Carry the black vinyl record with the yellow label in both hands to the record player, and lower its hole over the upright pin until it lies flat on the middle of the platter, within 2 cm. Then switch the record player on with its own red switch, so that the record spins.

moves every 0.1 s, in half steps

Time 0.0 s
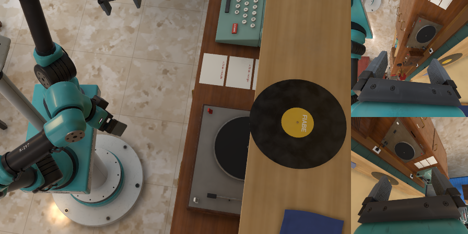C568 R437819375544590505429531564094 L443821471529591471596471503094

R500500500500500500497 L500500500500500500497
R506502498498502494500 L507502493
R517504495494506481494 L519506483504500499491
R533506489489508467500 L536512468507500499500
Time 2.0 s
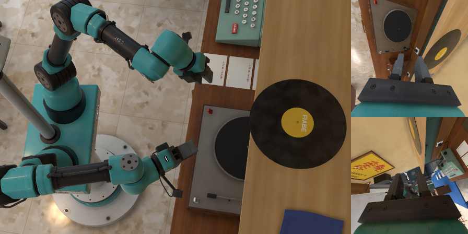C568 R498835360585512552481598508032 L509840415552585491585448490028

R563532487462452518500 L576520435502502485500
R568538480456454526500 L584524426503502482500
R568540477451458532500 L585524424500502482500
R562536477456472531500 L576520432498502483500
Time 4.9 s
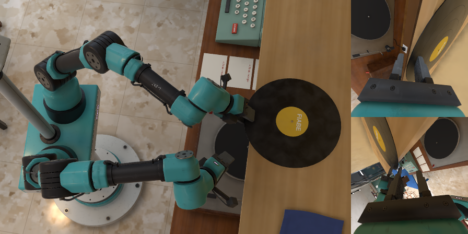C568 R521847353553560560460580455032 L540857390566574490573433489026

L500492500
hold
L500500500
L500502500500500500496
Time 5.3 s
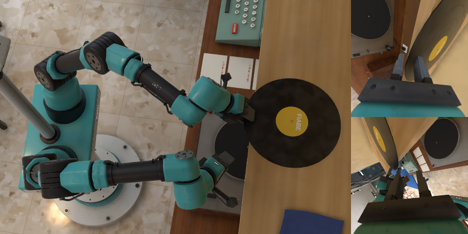C568 R521847353553560560460580455032 L540857390566574490574433489022

hold
L500500500500500500496
hold
L500500500500500500496
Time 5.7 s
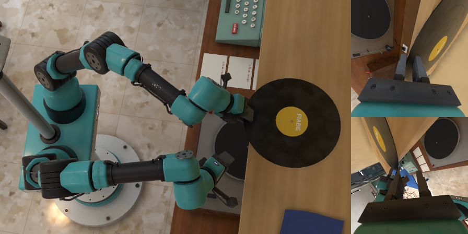C568 R521847353553560560460580455032 L540857390566574490574433489017

hold
L500500503500500500496
L497498508499506501505
L493496517499512501500
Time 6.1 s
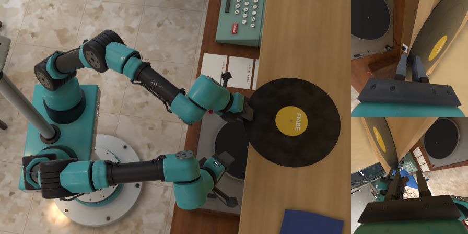C568 R521847353553560560460580455032 L540856391566574488573433487016

L487494525499520501500
L484496533501526501500
L485496540501532501500
L487500543500536503500
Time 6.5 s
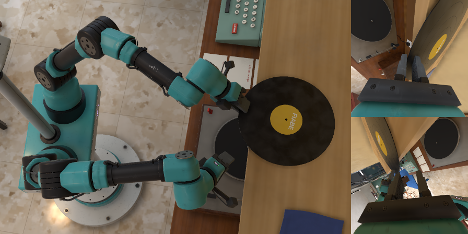C568 R521847353553560560460580455032 L537856399563574475568432472016

L487500543500536503505
L490500541501536501500
L495500539501536501500
L496502538501536501500
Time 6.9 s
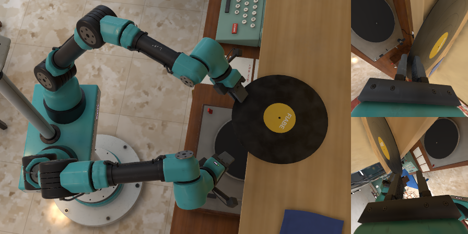C568 R521847353553560560460580455032 L535856408553574459558432455015

L499498538501536501500
L501498534501536501500
L507502532501536501500
L507500529501536501500
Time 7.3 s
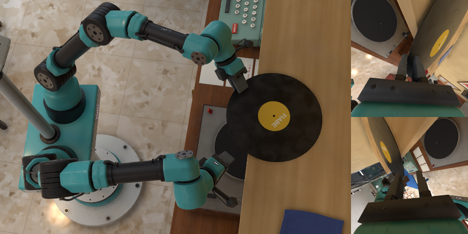C568 R521847353553560560460580455032 L536855415540574446545433441014

L508502525503532500505
L506500519501526499500
L506500513500520500500
L505500509501514501500
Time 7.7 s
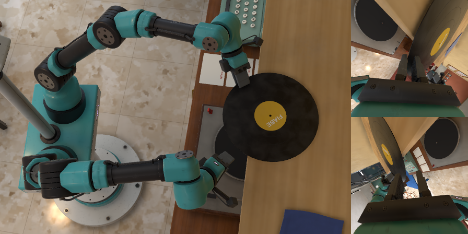C568 R521847353553560560460580455032 L537855419530574439533432434014

L502502506503510500500
hold
L501500501
hold
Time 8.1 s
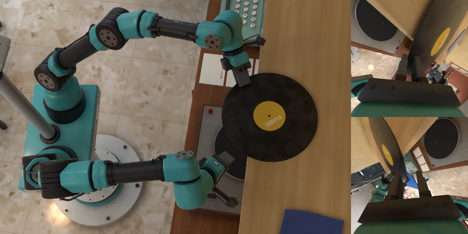C568 R521847353553560560460580455032 L538855419528574439531433433014

hold
hold
R509504513500502500500
R521510530500506500500
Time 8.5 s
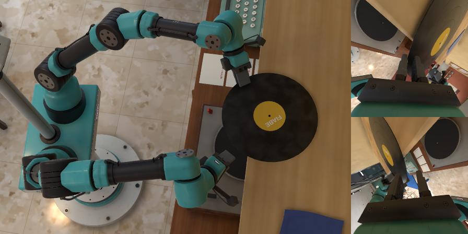C568 R522847355554560559460580455032 L538855419528574439531433433014

R531516544500508500500
R534518547500508500497
R532520542500506500500
R527520530500504500495
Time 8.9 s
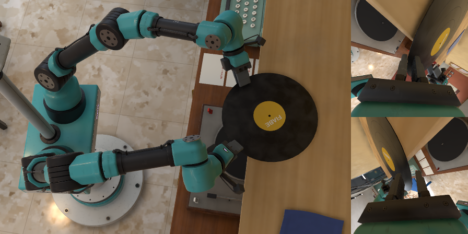C568 R529851365557560556458580457027 L538855419528574439531433433014

R519516521500502500500
R512512513
hold
hold
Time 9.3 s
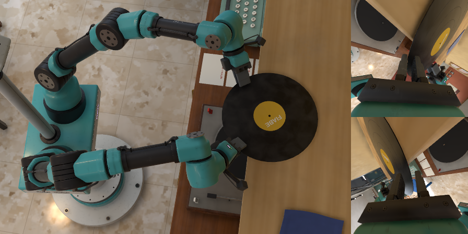C568 R531853367557560556457580458027 L538855419528574439531433433014

R500500500500500500496
hold
R500500500500500500496
hold
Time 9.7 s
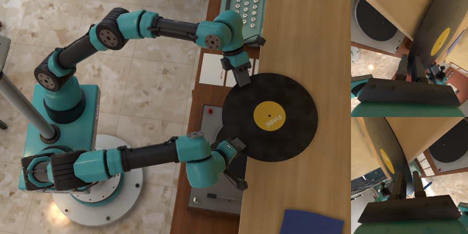C568 R531853367557560556457580458019 L538855419528574439531433433014

R500500500500500500496
hold
R500500500500500500496
hold
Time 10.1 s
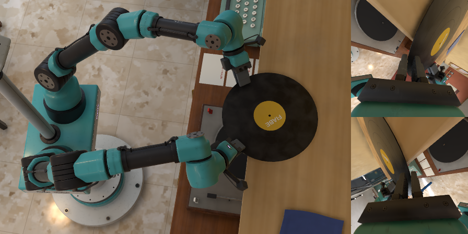C568 R531853367557560556457580458011 L538855419528574439531433433014

R500500500500500500497
hold
R500500500500500500497
hold
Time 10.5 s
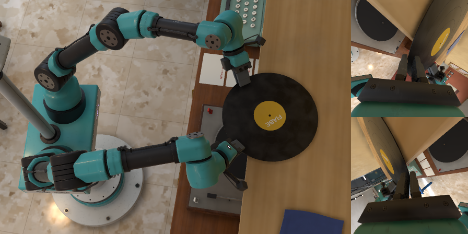C568 R531853367557560556457580458007 L538856419528574439531433433014

hold
hold
R491488502 L490490501
R476478506 L474480504
R448478511 L446478508
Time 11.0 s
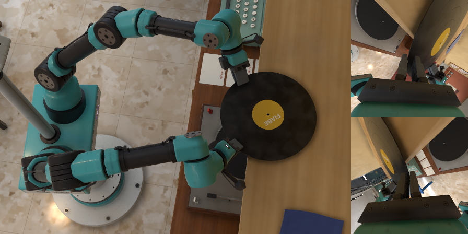C568 R528851367557560556457580458007 L535853420528574439532433433014

R424484514 L424484511
R401488518 L404488515
R394494519497500500500 L397496516501504501500
R388496522 L390496517
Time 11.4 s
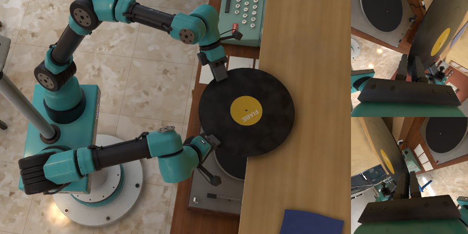C568 R509849370558560556457580459007 L516851423528574439531432433014

R391498522 L391498516
R388498522 L389498516
R393502520 L391502516
R397518519499500501500 L398520515
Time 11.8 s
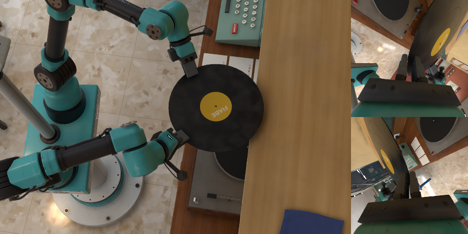C568 R486848374558560556457580459007 L493851426528574439531433433014

R407540518 L410542513503504500500
R434572516 L439572509503506500500
R467596511497500500500 L474596504
R498608507499502501500 L504608499503506500500
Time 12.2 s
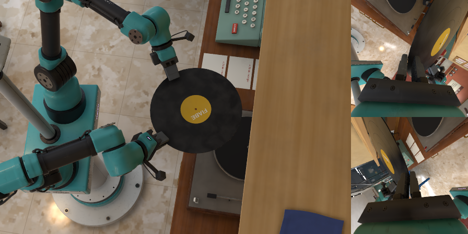C568 R472862376559560554456580459007 L480865429527574438530433432014

R515606505 L524606497
R540604502499500501500 L547604496501504499500
R552596502497502500500 L560596492501504499500
R562590501 L573590492501504499500
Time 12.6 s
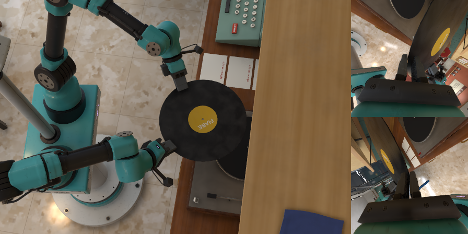C568 R478884376560560553455580461007 L488886429525574438528433431014

R569582500500502500500 L577582490501504499500
R575584500500502500500 L583584491501504499500
R572582500 L579582489
R574584499497502500500 L581584489501504499500
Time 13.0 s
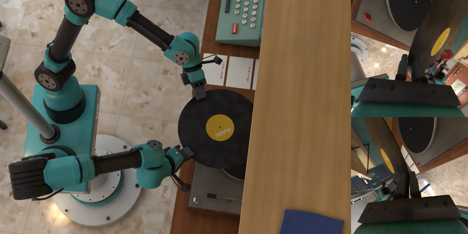C568 R493901375561560552454580462007 L504903428523574437526433431014

R572582500 L580582491
R572580500500502500500 L577582490501502499500
R569582500500502500500 L574584490501502499500
R561580499 L567582491501502499500
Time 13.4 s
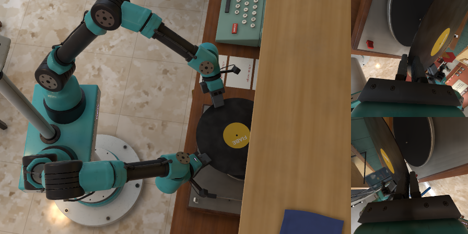C568 R508918375562560550453580463007 L520920427521574436524433430014

R555580499497502500500 L560580492501502499500
R543570500 L546572491
R531560502 L534562494
R520546501 L522546494501500499500
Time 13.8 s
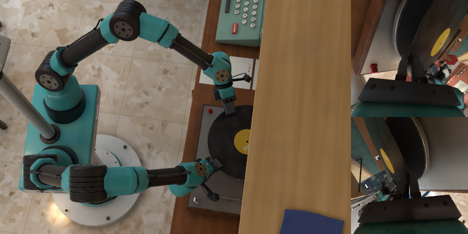C568 R517933374563560549452580463007 L530935426520574436523433430014

R513534502500500500500 L514534495
R505520503 L507522496
R503510503 L503512497
R503504503
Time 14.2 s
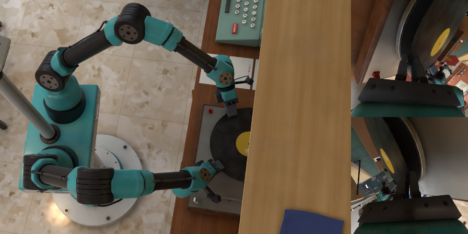C568 R519938374563560549452580464007 L532940426520574436523433430013

hold
L502502496
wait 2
R501510504 L500512497
R501520504 L500524497
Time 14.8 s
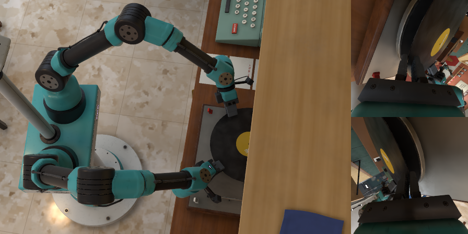C568 R519939374563560549452580464007 L532941426521574436523433430013

R501528504 L500532497
R500528503 L500532497
R500526503 L502528496
R500520503 L502524496
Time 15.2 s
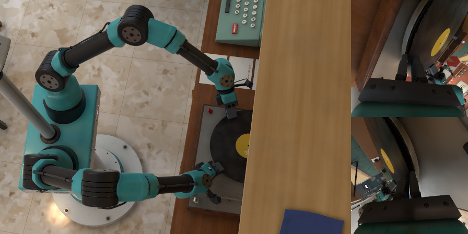C568 R519944374563560549452580464007 L532947426520574436523433430014

R501518504 L500520497
R500514506 L501516499
R501510504 L501510499
R501506504500498500507 L502508496501500499510
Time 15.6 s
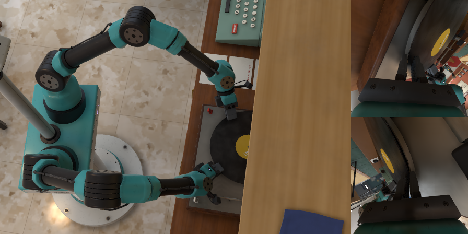C568 R519947374563560549452580463007 L532949426521574436523433430014

L502506496501500499507
hold
hold
hold
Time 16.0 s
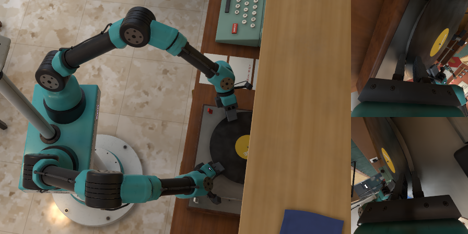C568 R519947374563560549452580463014 L532950426521574436523433429021

hold
R497502497 L500502503
R493502495 L498502507
R491500492 L496500514
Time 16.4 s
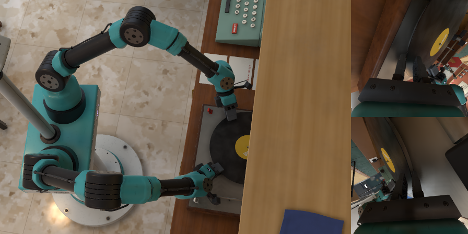C568 R518948374563560549452580463014 L531950426521574436523433429021

R485496489 L495496518
R481486485 L491488524
R476474482500500500510 L486478526500502500496
R467456475 L470470521497508500500
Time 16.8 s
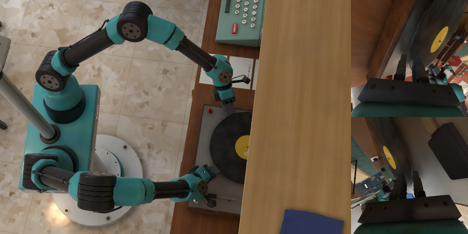C568 R513943370563560549452580463023 L529947432520574436522433429017

R461440471500500500518 L455464516496512501496
R449434473 L436472512494518500500
R441438475500500500514 L422484508493522498496
R435446478 L413496508492524499500
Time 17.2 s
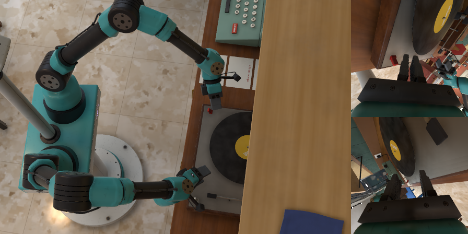C568 R502930364563560549453580463047 L514942434512571430512429430008

R429454480500500500511 L410508507492526499497
R430460484 L425522505492524499500
R436464485499500501505 L446532502494518500500
R454474490 L474540501497510500500
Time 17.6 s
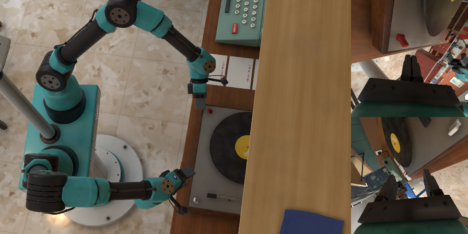C568 R488921360563560549452580463060 L500947434501567426501426433001

R471484494 L497536500
R486492496 L514524498
L523508496
L524500494
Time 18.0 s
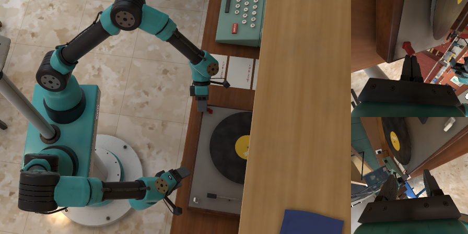C568 R485920360563560549452580463060 L503951434501567426500426433001

L522496494
L520496496
L516498497
L509500498
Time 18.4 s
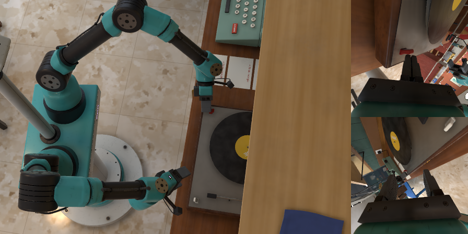C568 R485920360563560549452580463060 L506950433501567426500426433001

hold
hold
hold
L489480502
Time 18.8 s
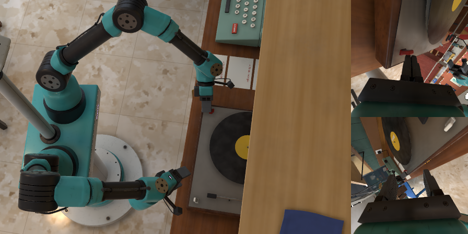C568 R485920360563560549452580463060 L506950433501567426501426433001

L476460506500500500514
L465448515
L460448522500500500525
L462452523
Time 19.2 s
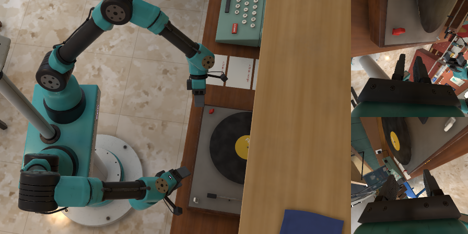C568 R485920360563560549452580463060 L498939437501567426500426433027

L463460522500502500522
L465464523
L465466523500500500517
L469468522
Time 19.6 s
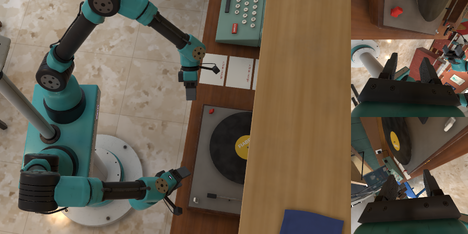C568 R485920360563560549452580463060 L491932441501567426500426433055

L473472518499500501507
L481478512
L485486508
L493494504
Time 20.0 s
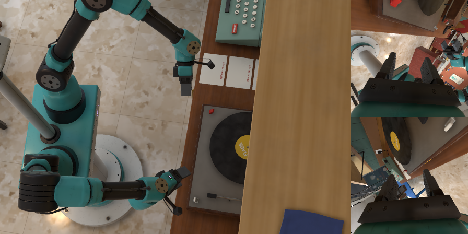C568 R485920360563560549452580463060 L487927444501567425500425433060

hold
hold
hold
hold
